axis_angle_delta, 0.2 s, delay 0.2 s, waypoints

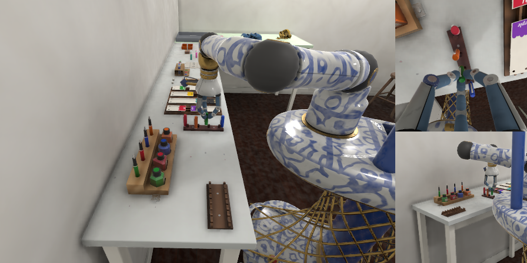R 460 44 71, 0 1 -100, -36 -93 -1, 7, tips 0 -11 146, 11 7 146, -10 5 146. Base. Camera 193 695 471, 35 -75 -56, -90 -43 2

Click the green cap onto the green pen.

position: 0.8 4.1 6.8; rotation: -0.01 -0.03 -1.00 6.9; gripper: 0.0; thumb: 0.0 1.4 -0.8; index: -1.8 -1.0 -1.2; middle: 1.8 -1.0 -1.2
base: 0.0 0.0 0.0
